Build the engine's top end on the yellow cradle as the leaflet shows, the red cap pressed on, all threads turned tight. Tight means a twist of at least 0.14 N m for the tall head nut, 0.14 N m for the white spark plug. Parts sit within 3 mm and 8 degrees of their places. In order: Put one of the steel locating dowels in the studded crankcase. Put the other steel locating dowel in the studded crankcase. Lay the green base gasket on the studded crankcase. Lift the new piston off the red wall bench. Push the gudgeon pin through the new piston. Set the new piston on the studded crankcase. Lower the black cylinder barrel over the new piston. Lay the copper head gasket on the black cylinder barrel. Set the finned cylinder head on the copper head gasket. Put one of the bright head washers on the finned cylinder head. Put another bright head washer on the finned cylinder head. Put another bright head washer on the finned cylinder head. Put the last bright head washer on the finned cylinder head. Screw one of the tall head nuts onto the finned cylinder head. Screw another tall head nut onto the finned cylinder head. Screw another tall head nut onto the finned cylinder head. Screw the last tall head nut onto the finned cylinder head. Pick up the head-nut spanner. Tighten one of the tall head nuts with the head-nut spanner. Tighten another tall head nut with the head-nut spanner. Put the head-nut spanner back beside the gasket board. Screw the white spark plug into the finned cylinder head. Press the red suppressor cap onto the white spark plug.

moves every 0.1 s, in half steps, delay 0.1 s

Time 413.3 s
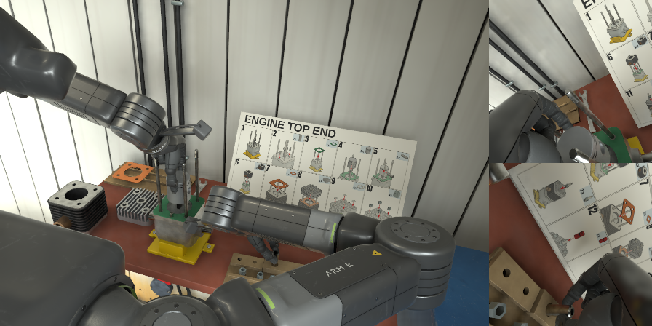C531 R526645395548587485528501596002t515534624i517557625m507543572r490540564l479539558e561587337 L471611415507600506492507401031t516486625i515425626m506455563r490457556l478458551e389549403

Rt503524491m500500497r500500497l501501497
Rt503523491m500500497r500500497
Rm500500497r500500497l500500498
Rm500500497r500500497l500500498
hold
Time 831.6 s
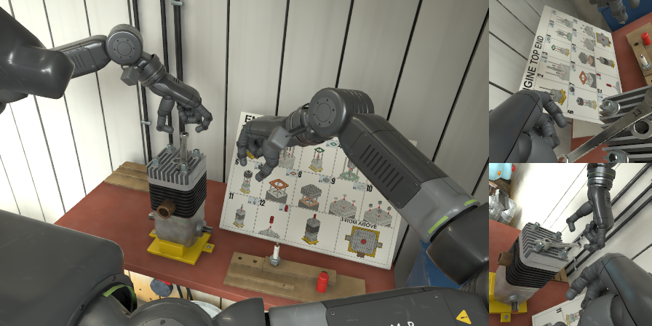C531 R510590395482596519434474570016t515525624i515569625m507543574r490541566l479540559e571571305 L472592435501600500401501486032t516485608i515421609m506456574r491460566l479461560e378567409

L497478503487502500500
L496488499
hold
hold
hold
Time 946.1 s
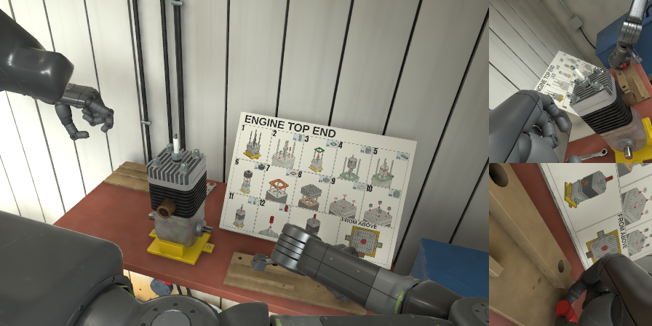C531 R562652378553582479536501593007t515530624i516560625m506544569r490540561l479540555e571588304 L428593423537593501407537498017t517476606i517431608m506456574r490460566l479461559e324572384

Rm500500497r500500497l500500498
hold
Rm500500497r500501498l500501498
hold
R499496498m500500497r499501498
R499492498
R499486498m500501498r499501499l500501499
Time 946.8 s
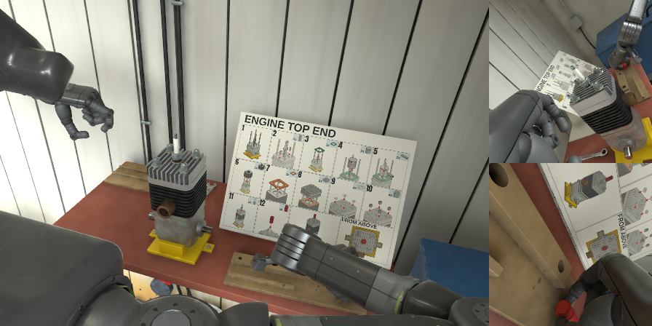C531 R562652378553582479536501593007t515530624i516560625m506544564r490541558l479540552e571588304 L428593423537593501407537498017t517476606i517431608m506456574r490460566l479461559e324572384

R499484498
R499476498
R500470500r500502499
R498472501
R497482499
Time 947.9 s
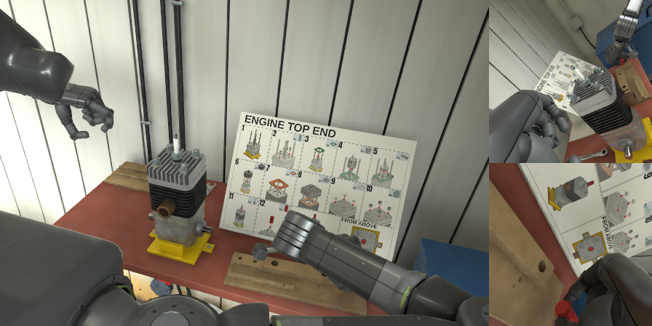C531 R562645378553582479536501593007t515530624i516560625m506545563r490543556l478541551e572586302 L428593423537593501407537498017t517476606i517431608m506456574r490460566l479461559e324572384

R472470510501494515500e501482502
R459458516499492522500
R444446522499490528500
R435438525499488532500
R433436527499486534500
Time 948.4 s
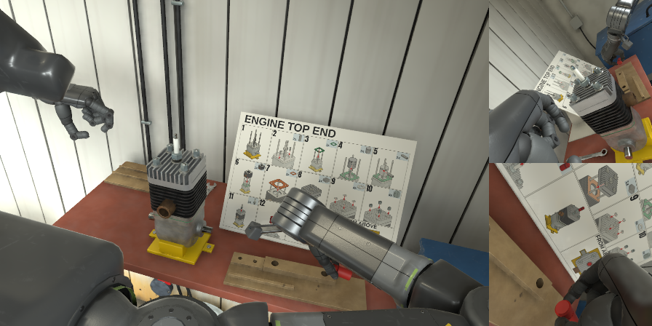C531 R553637382541589481530506595007t515530624i516560625m506545563r490543556l478541551e572582303 L428593423537593501407537498017t517476606i517431608m506456574r490460566l479461559e324572384

R433436527499486534500
R435438527499486534500
R433436527500486536500
R435438527500488536500
R435438527500488536500e492478530
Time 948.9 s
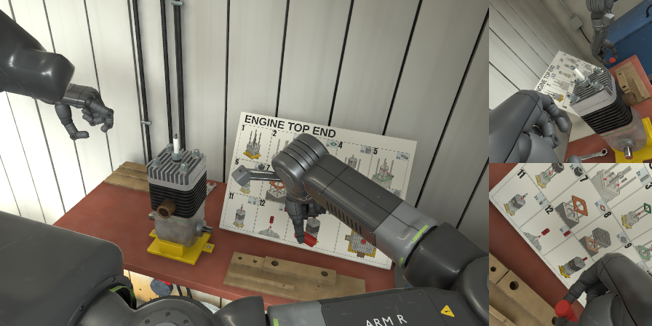C531 R533620390511598484513514598007t515530624i516560625m506545563r490543556l478541551e570577311 L428593423537593501407537498017t517476606i517431608m506456574r490460566l479461559e324572384

R435438527499486534500e492476530
R433438527499486534500
R435440527499486534500
R435440527500486536500
R433440527500486536500
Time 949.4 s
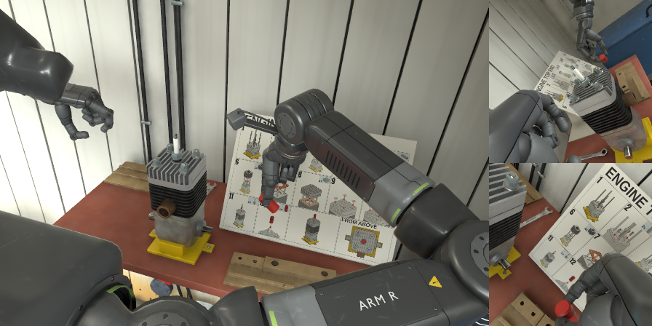C531 R514604398483597483496517599007t515530624i516560625m506545563r490543556l478541551e568572320 L428593423537593501407537498017t517476606i517431608m506456574r490460566l479461559e324572384

R433440527500488536500
R435442527499488534500
R435442527499488534500
R434440529500486536500e480498545
R436442529500486536500e478500546
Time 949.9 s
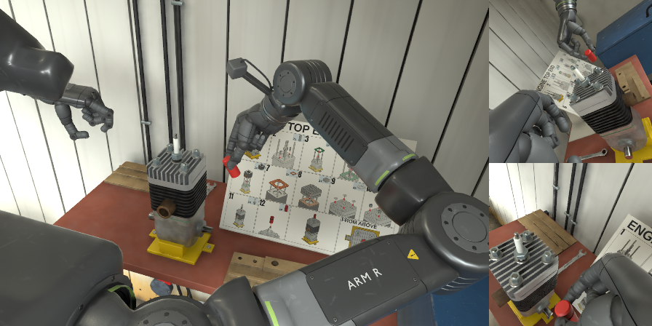C531 R498590405458588479481514597007t515530624i516560625m506545563r490543556l478541551e564572329 L428593423537593501407537498017t517476606i517431608m506456574r490460566l479461559e323572384

R433442527499486534500e475504549
R433444527499488534500e473508550
R435444527501488534500e470506548
R439450525500488532500
R453472518500492525500
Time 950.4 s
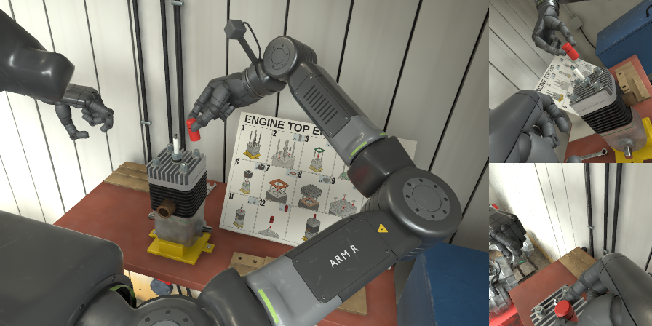C531 R478573413434569471464505593007t515530624i516560625m506545563r490543556l478541551e555572345 L427592424537593501407537498017t517476606i517431608m506456574r490460566l479461559e323572384

R470496510500494517500
R489510504
R497512499501500504500
R501510496
hold
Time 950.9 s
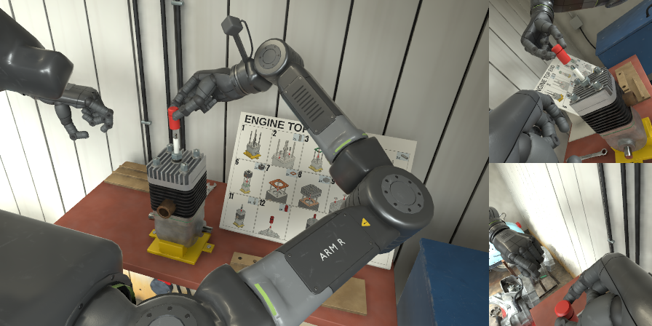C531 R472573415428562468460501592007t515530624i516560625m506545563r490543556l478541551e554576347 L427593424537593501407537498017t517476606i517431608m506456574r490460566l479461559e323572384

hold
hold
R502504499
R502512499499500503500
R503520497
R503522497499500503500
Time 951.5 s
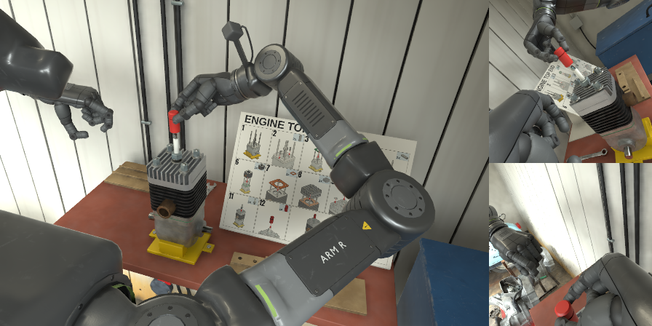C531 R472575416427561468461501592007t515530624i516560625m506545563r490543556l478541551e554578347 L427593423537593501407537498017t517476606i517431608m506456574r490460566l479461559e323572384

R503518497499500503500t503517495
R501512497
hold
R499500498
hold
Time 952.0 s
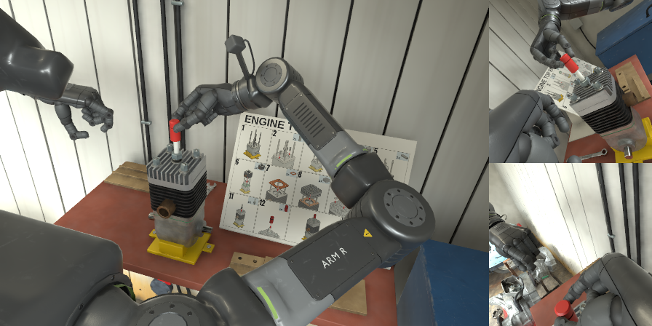C531 R472579415427560467460501592007t516530624i516560625m506545563r490543556l478541551e555580346 L427593423537593501407537498017t517476606i517431608m506456574r490460566l479461559e323572384

hold
R501504497
R501510497
R501512497
R501512497
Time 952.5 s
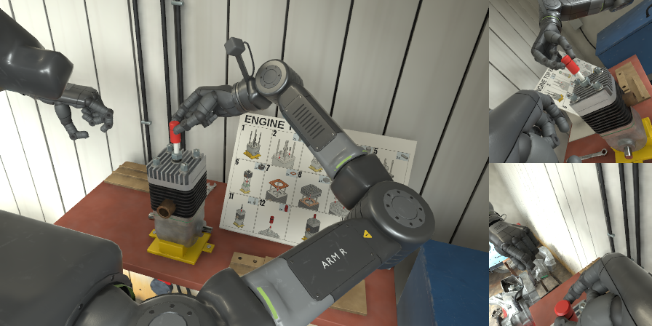C531 R472580415427560467460502592007t516530624i516560625m506545563r490543556l478541551e555581346 L427593423537593501407537498017t517476606i517431608m506456574r490460566l479461559e323572384

hold
hold
hold
Rt501509498i501492498
Rt501500500i500499500
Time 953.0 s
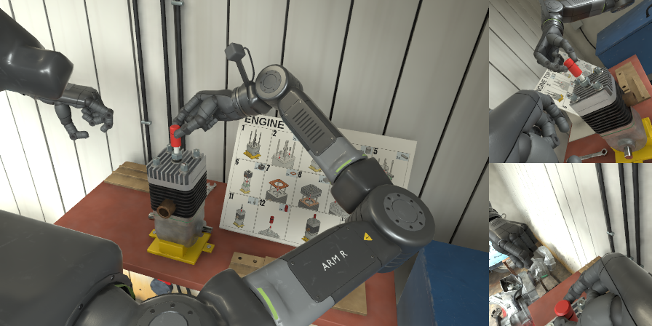C531 R472582415427560467461501592007t516530624i516561625m506545563r490543556l478541551e555582346 L427593423537593501407537498017t517476606i517431608m506456574r490460566l479461559e323572384

Rt500499500i500501500
Rt500498500i500501500
Rt500498500i500502500
Rt500498500i500502500
Rt500496500i500506500m500499504r500498504l500499502
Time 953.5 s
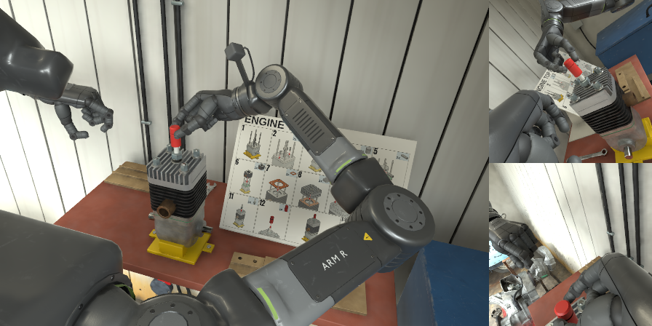C531 R472582415427560467460501592012t516527624i516563626m506545563r490543556l478541551e555582346 L427593423537593501407537498017t517476606i517431608m506456574r490460566l479461559e323572384

Rt499497500i499506500r500499503l501498505
Rm500498508r500498507l500499504
Rm500499507
R499498496506496494500m500500503r500500504l500500502
R497496497513490483500m500500502r500500502e493476509
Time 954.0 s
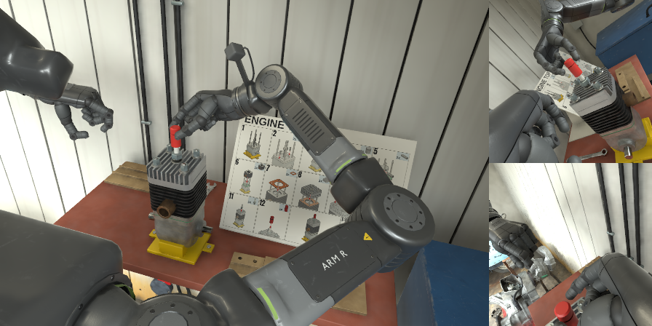C531 R472582415427560468460501592017t515524624i515570626m506543571r490541563l478540556e555582346 L427593423537593501407537498017t517476606i517431608m506456574r490460566l479461559e323572384

R497492497519486474500m500500502r500500502
R497492497522484471500l500500502
R496492495524484471500m500501502r500500502
R494494496523484469500
R496494495521484469500l501500501
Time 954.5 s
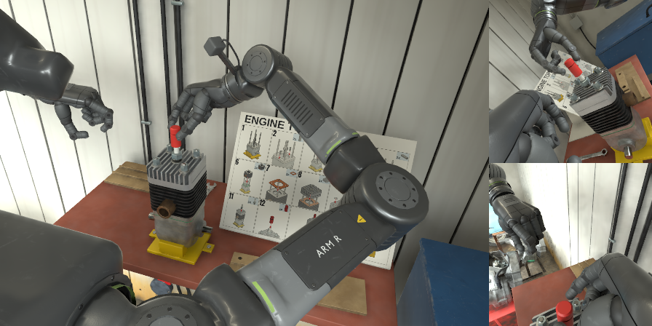C531 R472582415451583473447496585017t515524624i515570626m506543574r490541566l478540559e552574350 L427593423537593501407537498017t517476606i517431608m506456574r490460566l479461559e323572384

R494494496522484471500
R496494495522484471500
R495494493522484471500l500499501
R495494493524484471500
R495496493524484471500
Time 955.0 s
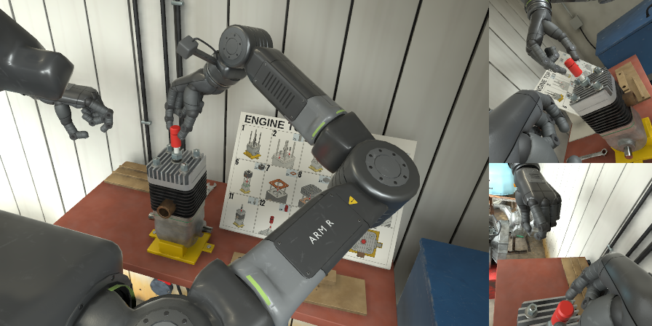C531 R471582415475595484435496576017t515524624i515570626m506543574r490541566l478539560e549568352 L427593423537593501407537498017t517476606i517431608m506456574r490460566l479461559e323572384

R494496494522484471500e485468505
R495496493522484471500
R498496494517488477500
hold
hold
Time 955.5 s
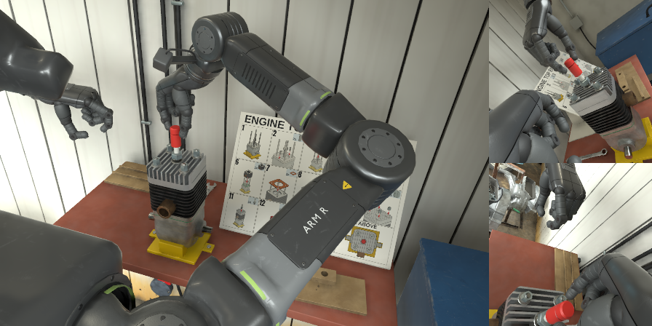C531 R471581415500600500425500566017t515524624i515570626m506543574r490541566l478539560e545561353 L427593423537593501407537498017t517476606i517431608m506456574r490460566l479461559e323572384

R501498497500500500500
Rt500504500i500494499
hold
Rt500504500i500494500
Rt500504500i500496500
Ri500496500
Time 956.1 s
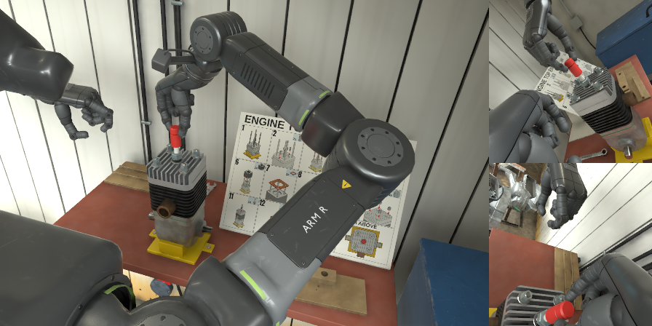C531 R471581415500600500425500566010t515528624i515564625m506543574r490541566l478539560e545561353 L427593423537593501407537498017t517476606i517431608m506456574r490460566l479461559e323572384

Rt499504500i500495500
Rt500503499i501496499r500500499l501500499
Rt501511497i502488496m500500498r500500497l501501498
Rt502519493i503481492m500500497l501500497
Rt502521493m500500497r500500497l501500497
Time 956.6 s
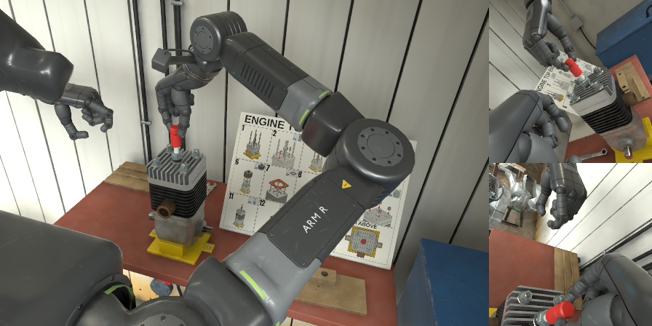C531 R471581415500600500425500566008t515530624i516561625m506544574r490541565l479539559e545561353 L427593423537593501407537498017t517476606i517431608m506456574r490460566l479461559e323572384

Rt502521493i503481493m500500497r500500497l501500497
Rm500500497r500500497
Rm500500497r500500497l500500498
Rm500500497r500500497l500500498
hold
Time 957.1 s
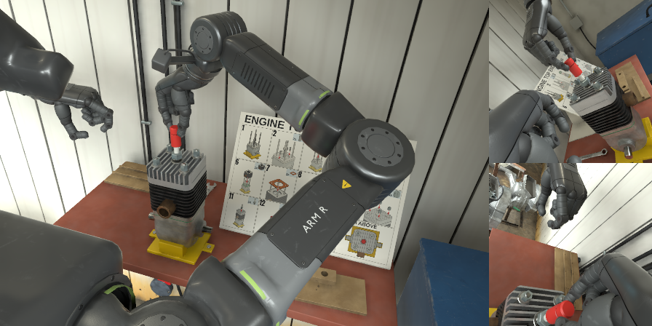C531 R471581415500600500425500566006t515531624i515561625m507544569r490540561l479539555e545561353 L427593423537593501407537498017t517476606i517431608m506456574r490460566l479461559e323572384

Rt503521493m500500497r500501497l500501498
hold
Ri504480492m500500497
Rm500501498r500501499l500501499
R503498497
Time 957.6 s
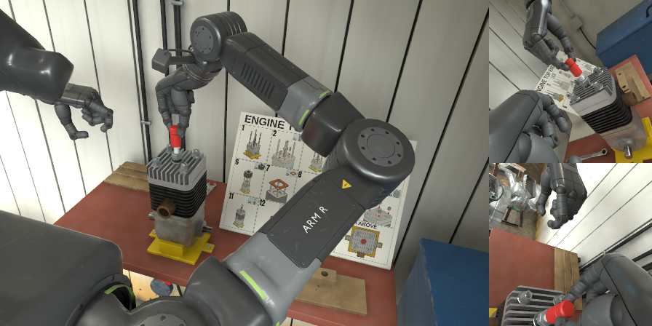C531 R471581415500600500425500566006t515531624i517561625m507544564r490541557l479540552e545561353 L427593423537593501407537498017t517476606i517431608m506456574r490460566l479461559e323572384

hold
Rt503520493m500500499r499501499l500501499
hold
hold
Rt505531487i504470485
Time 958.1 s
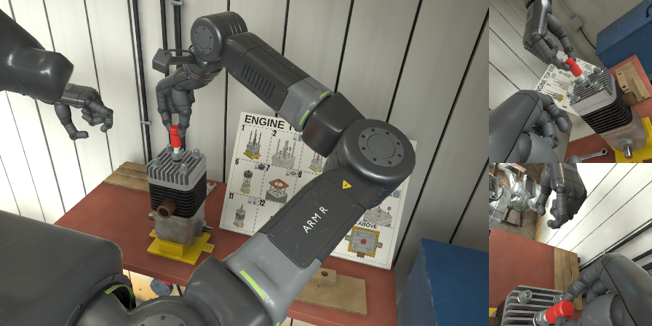C531 R471581415500600500425500566007t515531624i518561625m507545563r490543556l478542551e546561353 L427593424537593501407537498017t517476606i517431608m506456574r490460566l479461559e323572384

R501500497t507540479i506461477
R501506497
R501512497t507541478i509461476
R501516497i509460476
R501522497t506540479
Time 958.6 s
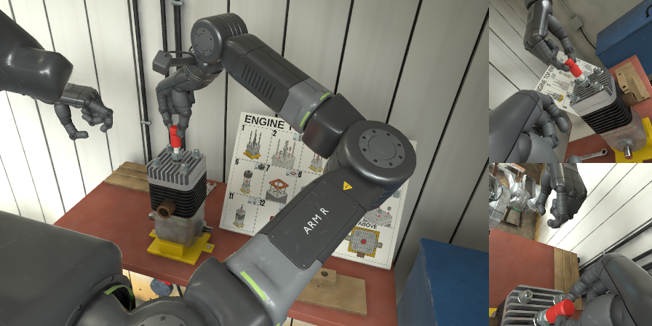C531 R471582415499600501425499567005t516533624i515561625m507545563r490543556l478542551e546561352 L427592423537593501407537498017t517476606i517431608m506456574r490460566l479461559e323572384

R501526497
R501530497t505540479
R501534497
R501536497
hold
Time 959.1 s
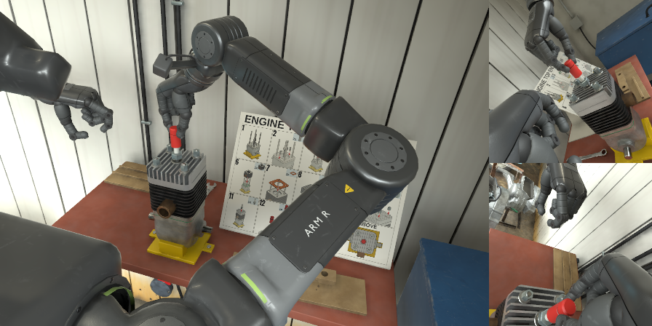C531 R471582414499600502426498567005t515534623i515562625m507545563r490543556l478542551e546562352 L427592423537593501407537498017t517476606i517431608m506456574r490460566l479461559e324572384

hold
R500518500
R500500500
R500494500
R499490498
hold
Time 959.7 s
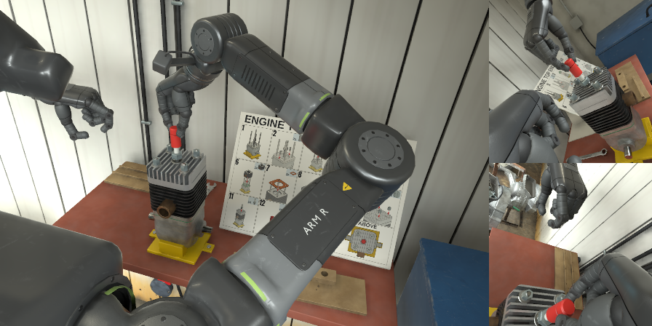C531 R471582415500600500425500567005t516533623i515562625m507545563r490543556l478542551e546562353 L427593424537593501407537498017t517476606i517431608m506456574r490460566l479461559e324572384

hold
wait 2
R501494497
R501498497t503531486i507467484
Rt501511497i502488497
R501498497t500499500i500501500
